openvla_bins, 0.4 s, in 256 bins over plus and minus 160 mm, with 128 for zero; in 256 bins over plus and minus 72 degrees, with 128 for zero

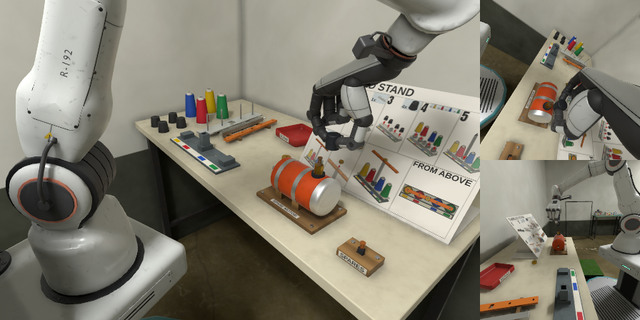R 190 -31 589, 2 89 45, -45 -40 80, 11, tips 23 43 154, 25 86 157, 9 64 89, -14 61 79, -31 59 72. Base. Camera 431, -1 -89 -46

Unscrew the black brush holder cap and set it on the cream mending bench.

165 153 110 129 171 151 0 128 128 128 128 128 128 128 128 128 128 128 128 128 128 128 128 128 128
